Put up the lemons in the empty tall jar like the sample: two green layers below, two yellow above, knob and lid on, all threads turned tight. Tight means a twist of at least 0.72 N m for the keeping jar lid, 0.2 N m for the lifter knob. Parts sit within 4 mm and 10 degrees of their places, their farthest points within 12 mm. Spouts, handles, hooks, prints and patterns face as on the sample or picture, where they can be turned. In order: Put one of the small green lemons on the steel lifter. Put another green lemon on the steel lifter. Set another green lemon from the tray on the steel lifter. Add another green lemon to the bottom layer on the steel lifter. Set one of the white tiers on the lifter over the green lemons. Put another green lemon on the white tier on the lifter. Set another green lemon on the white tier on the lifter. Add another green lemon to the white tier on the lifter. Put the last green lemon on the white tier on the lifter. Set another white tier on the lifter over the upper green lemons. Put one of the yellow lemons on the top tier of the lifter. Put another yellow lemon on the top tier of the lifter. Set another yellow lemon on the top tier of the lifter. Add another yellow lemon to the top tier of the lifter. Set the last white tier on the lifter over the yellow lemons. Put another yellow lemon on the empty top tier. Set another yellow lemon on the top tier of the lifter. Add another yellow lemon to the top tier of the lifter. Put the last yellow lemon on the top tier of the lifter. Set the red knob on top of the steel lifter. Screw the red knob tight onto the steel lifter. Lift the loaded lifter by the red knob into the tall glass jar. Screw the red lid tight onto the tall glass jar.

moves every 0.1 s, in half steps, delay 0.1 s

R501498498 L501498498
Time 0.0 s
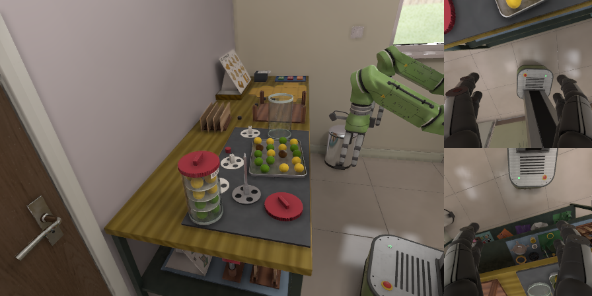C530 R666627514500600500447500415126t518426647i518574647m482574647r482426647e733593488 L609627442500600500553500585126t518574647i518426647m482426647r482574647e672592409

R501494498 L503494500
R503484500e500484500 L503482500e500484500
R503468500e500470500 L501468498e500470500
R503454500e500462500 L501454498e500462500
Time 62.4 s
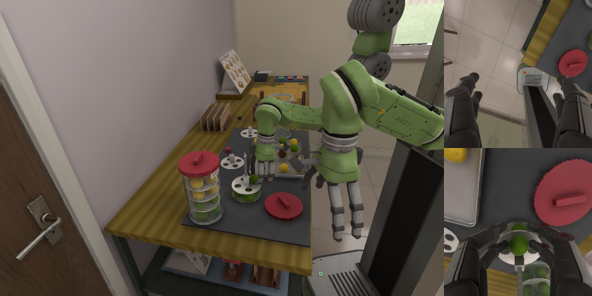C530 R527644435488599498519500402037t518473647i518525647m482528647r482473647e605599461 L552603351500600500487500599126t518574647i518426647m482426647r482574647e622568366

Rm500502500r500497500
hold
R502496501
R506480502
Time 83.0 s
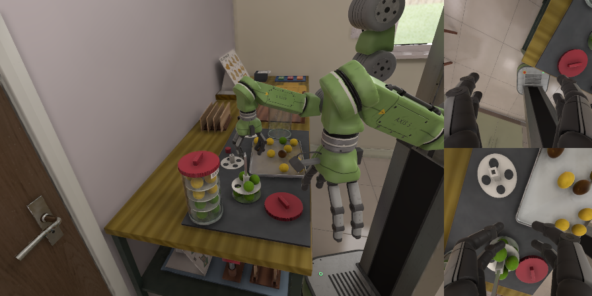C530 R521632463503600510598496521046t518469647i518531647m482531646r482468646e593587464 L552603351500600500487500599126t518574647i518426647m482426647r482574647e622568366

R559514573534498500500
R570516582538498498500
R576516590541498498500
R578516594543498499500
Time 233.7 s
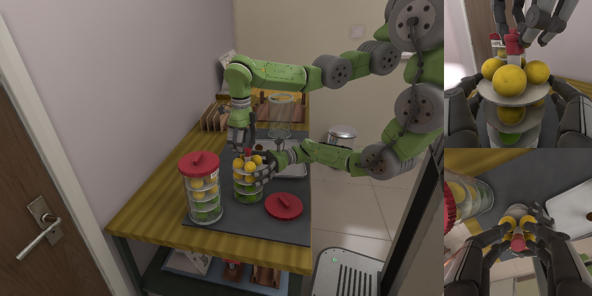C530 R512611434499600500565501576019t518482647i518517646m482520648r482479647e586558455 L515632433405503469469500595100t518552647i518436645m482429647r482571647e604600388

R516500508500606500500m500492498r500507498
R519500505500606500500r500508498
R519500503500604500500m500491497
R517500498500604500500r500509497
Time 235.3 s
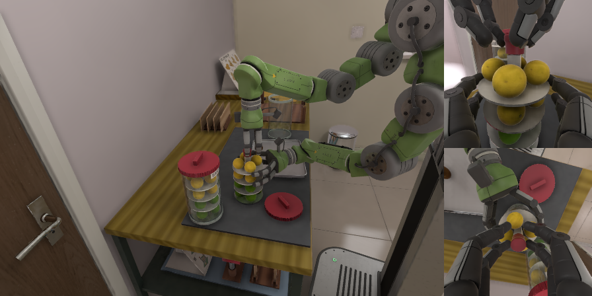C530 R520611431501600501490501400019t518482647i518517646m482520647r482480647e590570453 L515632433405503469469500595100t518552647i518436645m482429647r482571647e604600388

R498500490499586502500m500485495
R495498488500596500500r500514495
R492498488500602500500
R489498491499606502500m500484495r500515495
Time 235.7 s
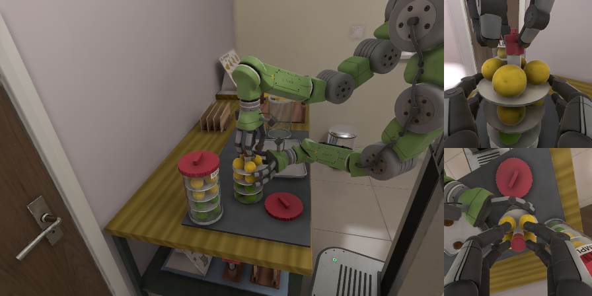C530 R518611428501600501431501428019t518482647i518517646m482520647r482480647e589570452 L515632433405503469469500595100t518552647i518436645m482429647r482571647e604600388

R488498495499606502500
R488498498500604500500
R489498501500598500500m500484494r500516494
R490498502499578502500m500483494
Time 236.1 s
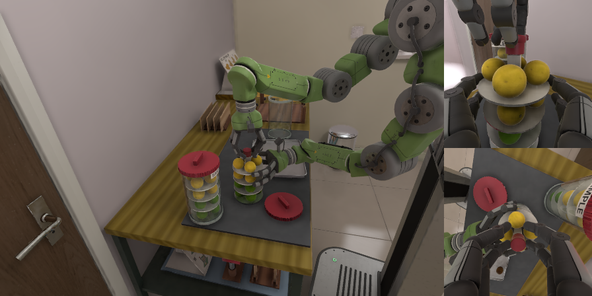C530 R515611427501600500400501498019t518482647i518517646m482520647r482480647e586568451 L515632433405503469469500595100t518552647i518436645m482429647r482571647e604600388

R495498503499554502500r500517494
R500498503502528501500m500483494
Rr500518494
R503498500500502500500m500482494
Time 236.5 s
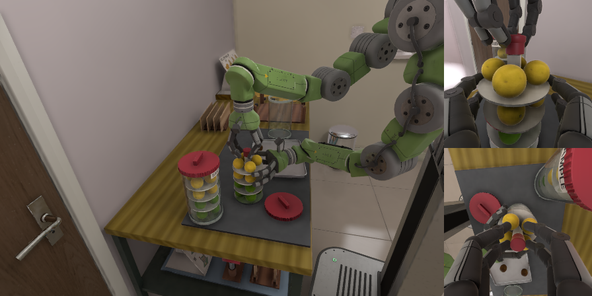C530 R514611427500600500405500532019t518482647i518517646m482519647r482480647e585567451 L515632433405503469469500595100t518552647i518436645m482429647r482571647e604600388

Rm500482493r500519493
hold
Rt500497500i500504501m500485494r500517494
Rt500492500i500509501m500491495r500511495
Rt500491500i500510500m500494495r500508495
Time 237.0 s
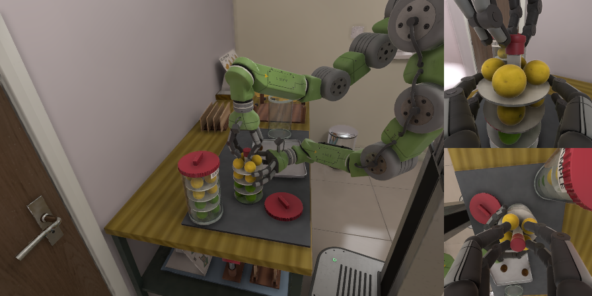C530 R514611427501600500405501533022t518481647i518519647m482519647r482480647e585566451 L515632433405503469469500595100t518552647i518436645m482429647r482571647e604600388

Rm500495495r500507495
Rm500496497r500505496
Rm500497498r500504497
R504494501499496502500m500498499r500503498
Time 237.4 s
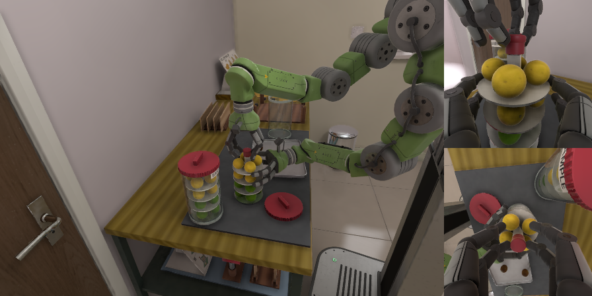C530 R514612427501600500405501533039t518473647i518527647m482521645r482479645e585567451 L515632433405503469469500595099t518551647i518436645m482429647r482571647e604600388

R507494501500478500500m500499499r500502499
R510496501500454500500m500500499r500501500
R514498502500428500500m500501500r500499500
R517498501502406501500m500502501r500499500
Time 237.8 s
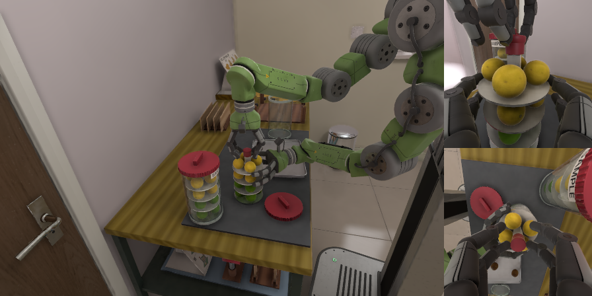C530 R515611427501600499400501508039t518473647i518528647m482522644r482478645e585567451 L515632433405503469469500595100t518552647i518436645m482429647r482571647e604600388

R517498504500398500500m500503502r500498501
R518500510501394498500m500505502r500497501
R517500511501392498500r500496502
R514498512500392500500r500496501
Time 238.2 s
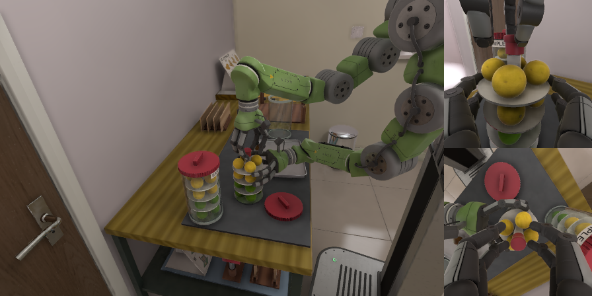C530 R518611428501600500423501436039t518473647i518528647m482525646r482476645e588569452 L515632433405503469469500595100t518552647i518436645m482429647r482571647e604600388

R511498515500394500500
R510500516500400500500
R506498515500414500500
R503498513500428500500
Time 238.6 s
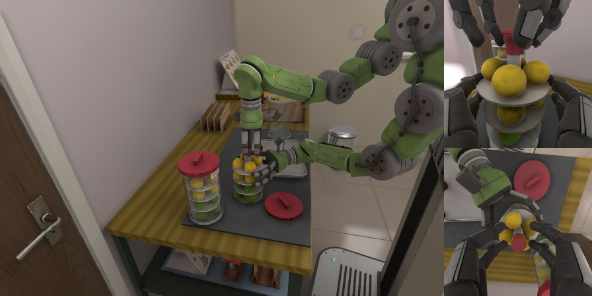C530 R520611431500600500489500401039t518473647i518528647m482527646r482473646e590570453 L515632433405503469469500595100t518552647i518436645m482429647r482571647e604600388

R502498510501436498500
R501498508500440500500
R499498510500436500500
R497498510502430501500
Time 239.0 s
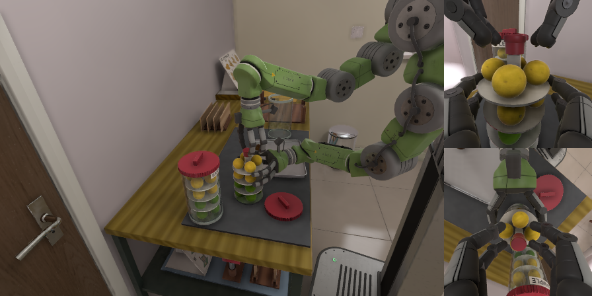C530 R519611433500600501538500407039t518473647i518528647m482527646r482473646e590569454 L515632433405503469469500595100t518552647i518436645m482429647r482571647e604600388

R494498511502416501500
R492498509500402500500
R491498508500396500500
R489498507500394500500
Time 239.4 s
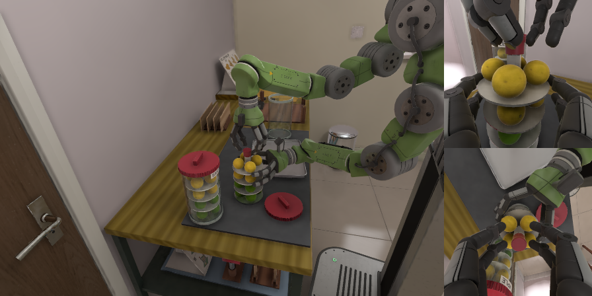C530 R517611435500600501587501451039t518473647i518528647m482527646r482473646e590567455 L515632433405503469469500595100t518552647i518436645m482429647r482571647e604600388

R488498505500392500500
R486498501500394500500
R487496497500394500500
R488498493499394502500
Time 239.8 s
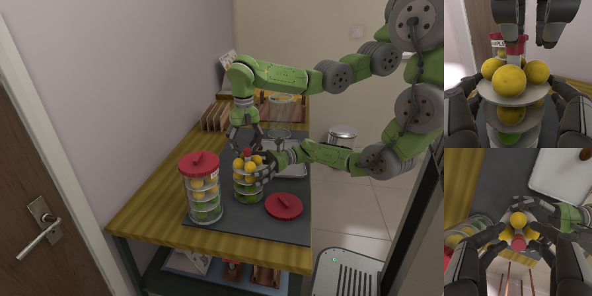C530 R514611436500600501596500530039t518473647i518528647m482527646r482473646e588562455 L515632433405503469469500595100t518552647i518436645m482429647r482571647e604600388

R489498491499394502500
R493496489500394503500
R496498486502392501500
R499498486500394500500
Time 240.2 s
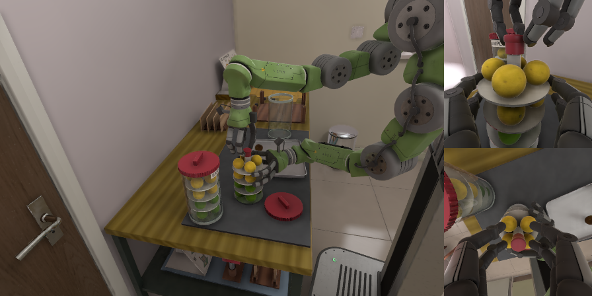C530 R511611434499600500544500590039t518473647i518528647m482527646r482473646e586558454 L515632433405503469469500595099t518551647i518436645m482429647r482571647e604600388

R500496484500394500500
R504498485500394500500
R507498485500396500500
R510498488499402502500
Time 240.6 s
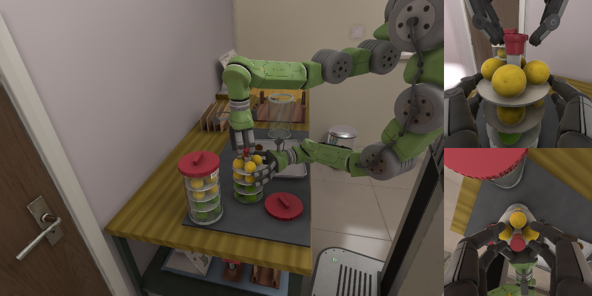C530 R511611430500600500466500594039t518473647i518528647m482527646r482473646e585553453 L515632433405503469469500595100t518552647i518436645m482429647r482571647e604600388

R510498491499420502500
R509498495500444500500
R506498499500472500500
R503498500500492500500
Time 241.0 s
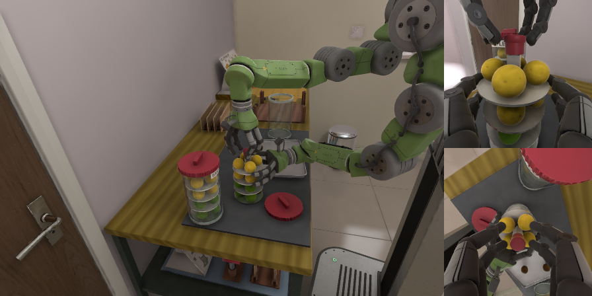C530 R512611428499600500423500564039t518473647i518528647m482527646r482473646e586551452 L515632433405503469469500595100t518552647i518436645m482429647r482571647e604600388

hold
hold
R504500501t500503500i500497500m500498500r500502500
Rt500506500i500495500m500496500r500508500
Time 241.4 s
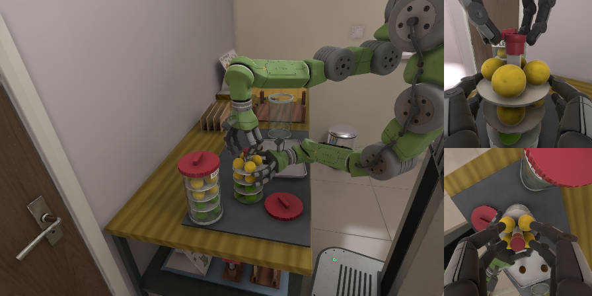C530 R512611428500600500422500563039t518473647i518528647m482527646r482473646e586551452 L515632433405503469469500595099t518551647i518436645m482429647r482571647e604600388

R503500503r500510500
R503500503500504500500t500506500i500495500m500496500r500504500
R500498503500520500500t500505500i500495500m500496500r500499500
R498498506500542500500i500495500m500496500r500499500
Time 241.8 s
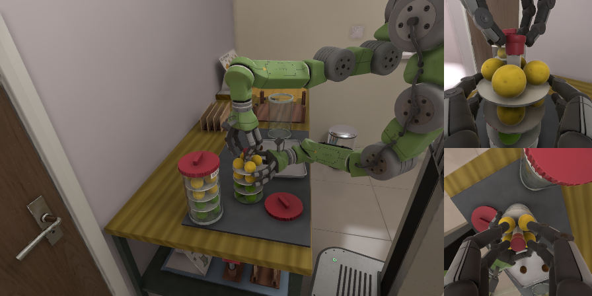C530 R512611428500600500424500565027t518480647i518522647m482523646r482478647e586551452 L515632433405503469469500595100t518552647i518436645m482429647r482571647e604600388

R497498510500568500500m500496500
R497500513498588499500t500504498i500494498m500494498r500508498
R498500514498598499500t500509496i500488495m500487495r500516495
R501498514500602500500t500511495i500485493m500484493r500520493
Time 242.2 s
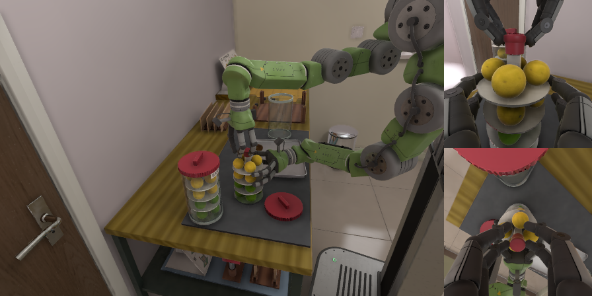C530 R511611430500600499470501595017t518484646i518516646m482520646r482478647e585553453 L515632433405503469469500595099t518551647i518436645m482429647r482571647e604600388

R506498515502602501500t500508497i500489496m500485495r500518494
R507498516502602501500t500492503i500509504m500498501r500503500
R510498513500602500500t500490504
R513498513500602500500r500504500
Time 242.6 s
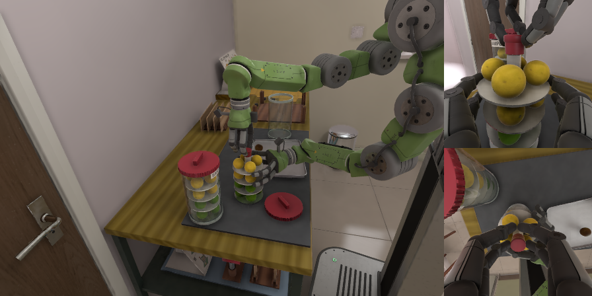C530 R511611433499600500545500589006t518488644i518510644m482521647r482479647e586557454 L515632433405503469469500595099t518551647i518436645m482429647r482571647e604600388

R514500512500602500500m500495500
R515500510500604500500r500505499
R518500507500602500500m500494499r500506499
R519500503500602500500r500506499
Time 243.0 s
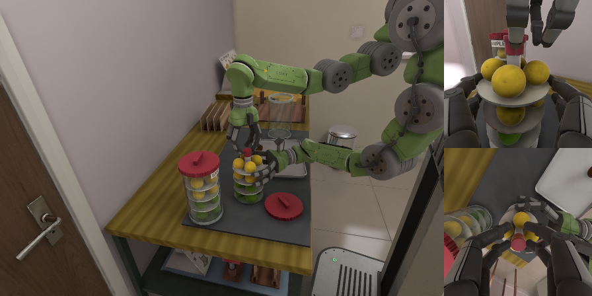C530 R514611436499600500595501531020t518482646i518518646m482521648r482480647e588562455 L515632433405503469469500595100t518551647i518435645m482429647r482571647e604600388

R518500500500602500500m500493498r500507499
R518500497500602500500
R515500494500602500500m500492497r500508498
R515500492500600500500
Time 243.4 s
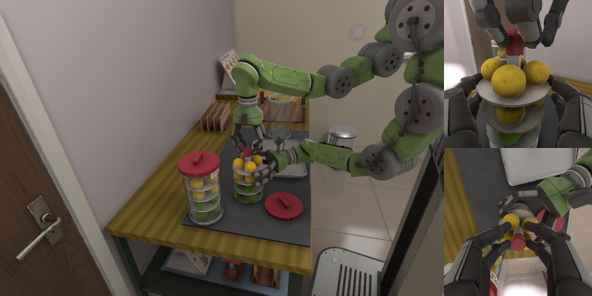C530 R517611435499600500590501456020t518482646i518518646m482521648r482480648e590567456 L515632433405503469469500595100t518551647i518435645m482429647r482571647e604600388

R512500492500590500500m500491497r500508497
R509500492500578500500m500490497r500508497
R508500491501566498500r500509497
R505500491500560500500m500489497r500509497
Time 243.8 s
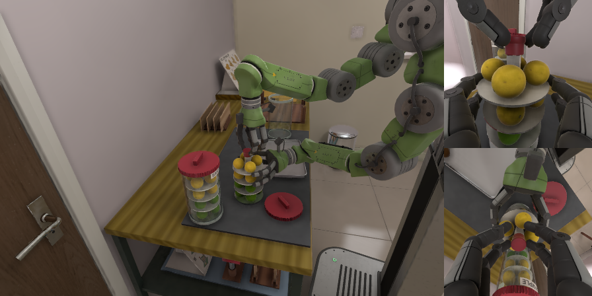C530 R519611433499600501545501410020t518482646i518518646m482521647r482480647e591569455 L515632433405503469469500595100t518551647i518435645m482429647r482571647e604600388

R504500493500558500500m500489496
R504500493500556500500m500488496
R502500491500558500500r500510496
R502500491500564500500m500488496r500511496
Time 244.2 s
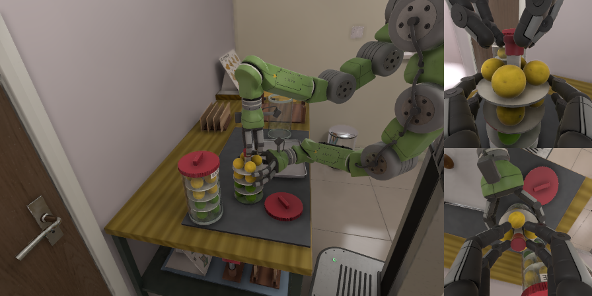C530 R520611431500600501502502400020t518482646i518518646m482520647r482480647e591570453 L515632433405503469469500595100t518551647i518435645m482429647r482571647e604600388

R499498489500580500500m500487496
R496498489500594500500
R493498489499600502500r500512496
R492500491499602502500m500486496
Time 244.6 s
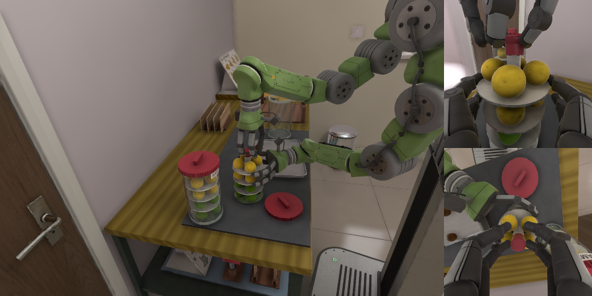C530 R519611429501600501442502418020t518482646i518518646m482520647r482480647e589570452 L515632433405503469469500595100t519551647i518435645m482429647r482571647e604600388

R489498494499602502500r500513496
R488498495500602500500
R488500498500600500500m500485495r500514495
R489500501499594502500
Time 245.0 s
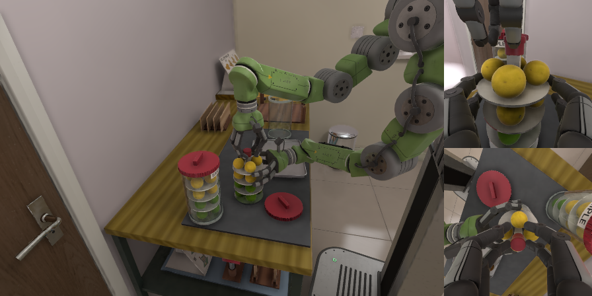C530 R516611427501600501402501482020t518482646i518518646m482520647r482480647e587568451 L515632433405503469469500595100t519551647i518435645m482429647r482571647e604600388

R492498504499576502500r500515495
R495498503500552500500m500485495
R499500502500528500500m500484495r500516495
hold
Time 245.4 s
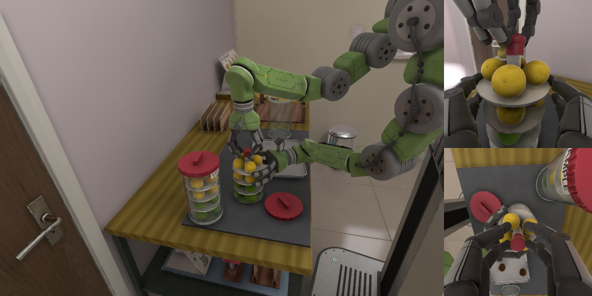C530 R514611427501600500405501531020t518482646i518518646m482519647r482480647e585566451 L515632433405503469469500595100t519551647i518435645m482429647r482571647e604600388

hold
Rt500497500i500503500m500487495r500514495
Rt500491500i500509500m500494495r500507495
Rt500491500i500509500m500496496r500505496
Rm500497496r500504496
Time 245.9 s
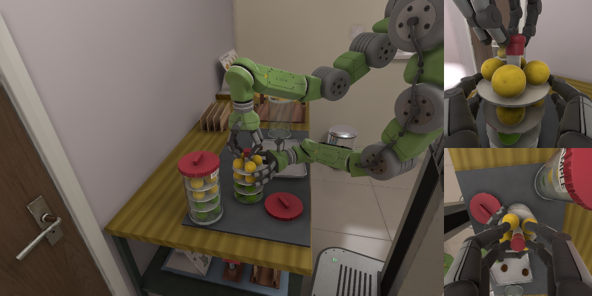C530 R514612427501600500406501533026t518479646i518520646m482520647r482480647e585566451 L515632433405503469469500595100t519551647i518435645m482429647r482571647e604600388

Rm500498498r500503498
Rm500499499r500502498
R504494501502496501500m500501500r500501499
R507496501502478501500m500501500r500499500
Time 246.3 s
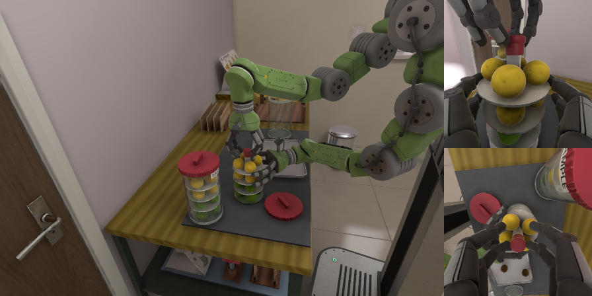C530 R514612427501600500406501533038t518473646i518527646m482521644r482479645e585567451 L515632433405503469469500595099t519551647i518435645m482429647r482571647e604600388

R510496501500454500500m500502500
R513498500500428500500m500504501r500498501
R517498501500406500500m500505502r500497501
R519498505500398500500r500496502
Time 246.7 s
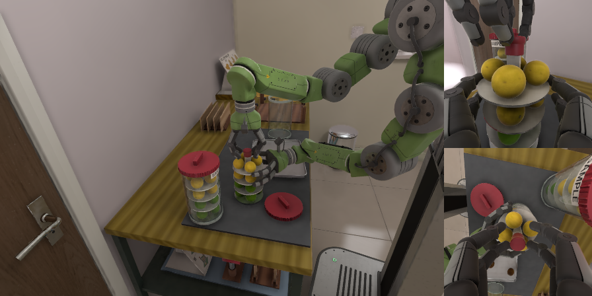C530 R515612427501600500400501500039t518473646i518527646m482523645r482477645e586568451 L515632433405503469469500595100t519551647i518435645m482429647r482571647e604600388

R519500508500394500500
R517500511501392498500r500497501
R513500513501392498500
R511498515500392500500
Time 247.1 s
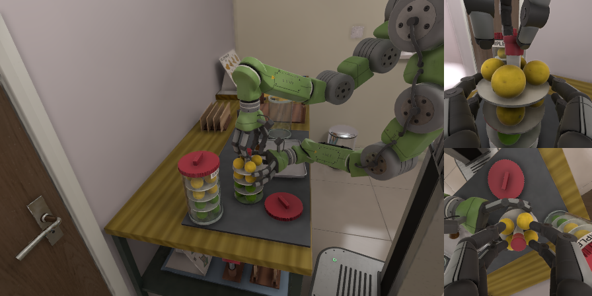C530 R518612428500600501430501428039t518473646i518527646m482527646r482474647e589570452 L515632433405503469469500595100t519551647i518435645m482429647r482571647e604600388

R508498515500392500500
R504498517501394498500
R502498517501394498500
R499498517500392500500
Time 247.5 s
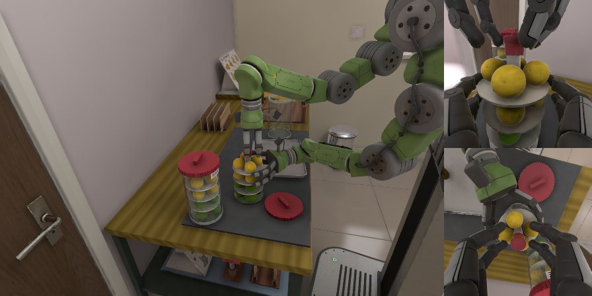C530 R520612432500600501504501400039t518473646i518527646m482527646r482473647e590570453 L515632433405503469469500595100t519551647i518435645m482429647r482571647e604600388

R496498515500392500500
R493498512500394500500
R491498511500392500500
R490498509500392500500
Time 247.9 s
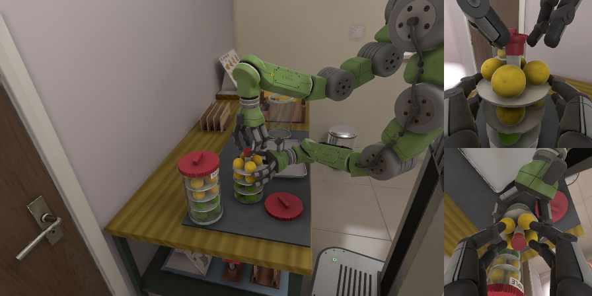C530 R518611435500600501575501434039t518473646i518527646m482527646r482473647e590568455 L515632433405503469469500595100t519551647i518435645m482429647r482571647e604600388

R488498505500394500500
R486498501500394500500
R486498498500394503500
R488498495500394503500
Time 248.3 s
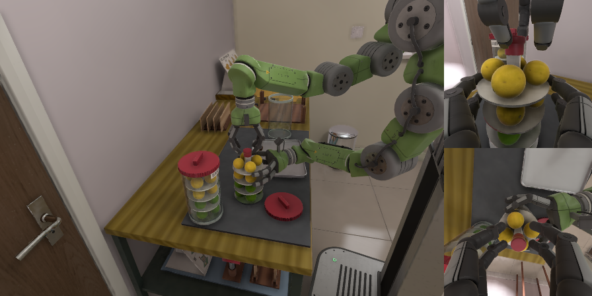C530 R515611436500600500600500510039t518473646i518527646m482527646r482473647e588564456 L515632433405503469469500595100t519551647i518435645m482429647r482571647e604600388

R491498492500394500500
R492496488500392500500
R495496488499392502500
R497498487499396502500
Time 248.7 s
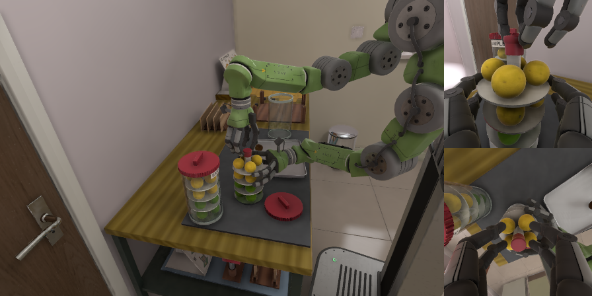C530 R512611434500600500561500579039t518473646i518527646m482527646r482473647e586559455 L515632433405503469469500595099t519551647i518435645m482429647r482571647e604600388

R499498486500402500500
R501498490500420500500
R504498493500444500500
R504498495499470502500
